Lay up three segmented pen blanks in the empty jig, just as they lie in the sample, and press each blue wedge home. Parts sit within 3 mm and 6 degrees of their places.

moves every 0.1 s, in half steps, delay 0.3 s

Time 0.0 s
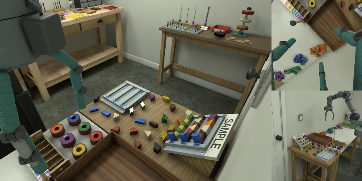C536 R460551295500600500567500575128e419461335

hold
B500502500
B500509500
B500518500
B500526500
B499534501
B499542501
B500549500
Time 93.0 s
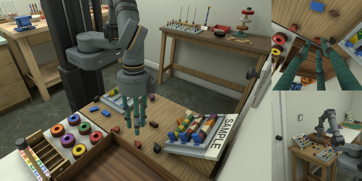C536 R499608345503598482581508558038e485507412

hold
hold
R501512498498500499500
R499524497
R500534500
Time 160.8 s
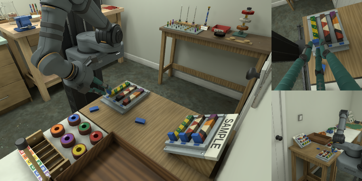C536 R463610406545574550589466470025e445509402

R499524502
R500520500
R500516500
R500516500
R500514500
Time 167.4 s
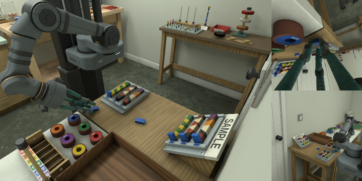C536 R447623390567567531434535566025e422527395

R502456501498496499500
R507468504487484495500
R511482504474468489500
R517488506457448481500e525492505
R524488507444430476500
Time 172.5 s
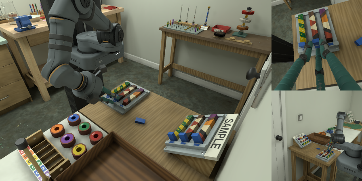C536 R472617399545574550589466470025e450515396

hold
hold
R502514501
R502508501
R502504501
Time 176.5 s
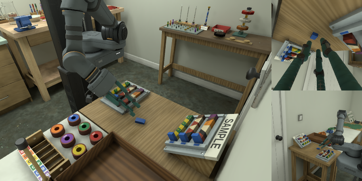C536 R495616377568572488454556570034e454509409

R506506494515524490500
hold
hold
hold
R500510500499498502500e503508502
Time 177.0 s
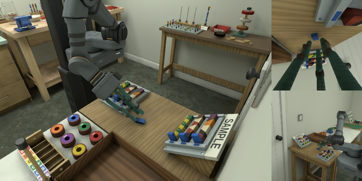C536 R499618374570568478497534594034e453512407

R500520500
R500522500
R498518499
hold
R500504500
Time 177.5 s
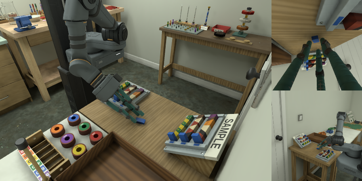C536 R499621374570568478496534594034e453514406

hold
hold
R500500500500500500466
hold
hold
hold
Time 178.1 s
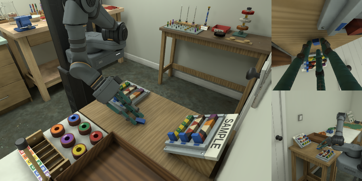C536 R499623374570568478496534594034e452516405

hold
hold
hold
hold
R500498500
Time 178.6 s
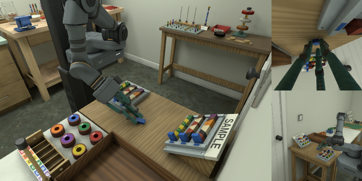C536 R499623374570568478496534594025e452516405

R500486500
R500472500
R501462503
R501458503497496501500
R498468503490482505500
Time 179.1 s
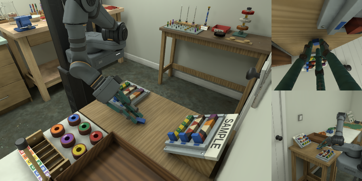C536 R499623374570568478496534594025e453515405

R492480505478466510500
R490488508462444517500
R487490513453428521500
R486490512449422519500
R485492514449420516500
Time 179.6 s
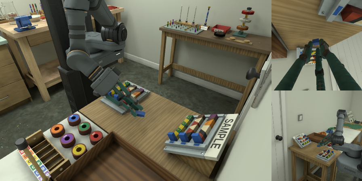C536 R498613375569570481482542589025e455507411

R485494514448418513500
R485492514450418510500
R486492515450416505500
R486494512451416503500
R487496513452416499500e504508493
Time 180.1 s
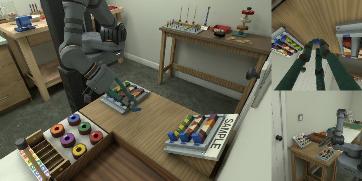C536 R494611378566575497428564526025e456505411

R486496515454414496500
R486498515453414493500
R486500512455414489500
R485500514457414486500
R486498515459414482500
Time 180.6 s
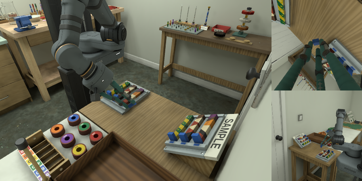C536 R490609382561578514443555439025e457506409

R487498513460414478500
R485500514461412476500
R485502514463414473500
R486504515465416469500
R487504513467414466500
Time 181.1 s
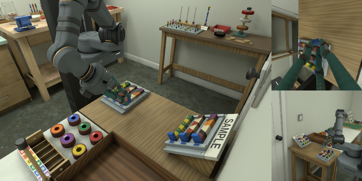C536 R486608386555578530519523405025e457508404

R487504513469418465500
R489506510476434469500
R491506507484452476500
R495504504491474488500
R499502502
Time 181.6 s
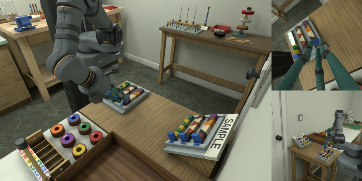C536 R482609390547575546583480449025e456511396

hold
hold
R502512501498500499500
R502524501
R502524501499502497500
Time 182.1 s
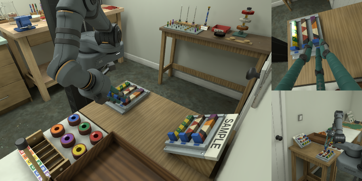C536 R481610391544574551590467470025e456513393

R500520500
R498516499
R500516500
R500514500499500502500
R500512500e503512499
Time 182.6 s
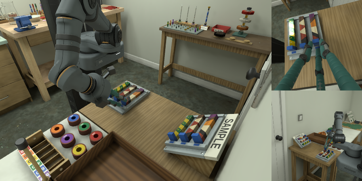C536 R481615391546574550589465470025e455515392

R500514500e503512499
R500516500e503510499
hold
R502516501
hold
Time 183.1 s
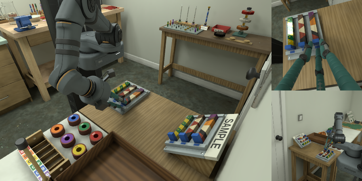C536 R481617391546573550588465469025e455518390

hold
R502510501
R502506501
R502502501
R502500501
hold
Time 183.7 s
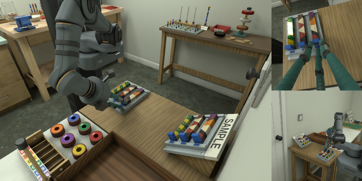C536 R481617391546573550588465469025e455518391

hold
R500500500500498500515
hold
hold
hold
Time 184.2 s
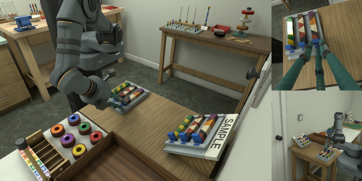C536 R481617391545574550589466470025e455517391

hold
R500500500
R500494500
R500484500500502500500
R500470500
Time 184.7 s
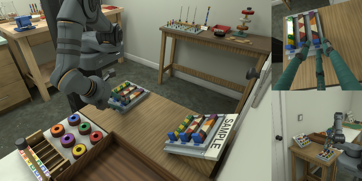C536 R481617391545574550589466470040e455517391

R500456500
R492442490
R476426474
R468422464
R471432466
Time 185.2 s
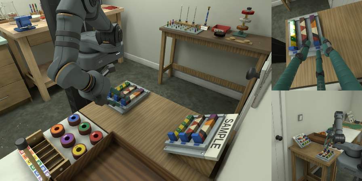C536 R481611391545574549589466470040e456513394

R481452477
hold
R498496499
R500500500
hold
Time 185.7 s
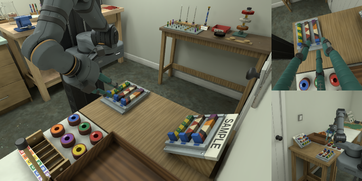C536 R474593383545574549589466470040e452507396

hold
hold
hold
hold
hold
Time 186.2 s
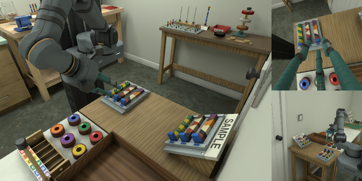C536 R474592383545574550589466470040e452507396

hold
hold
hold
hold
hold
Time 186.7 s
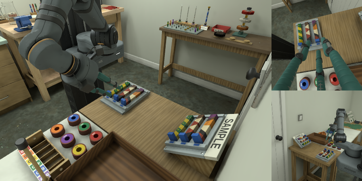C536 R474592383545574550589466470040e452507396

done
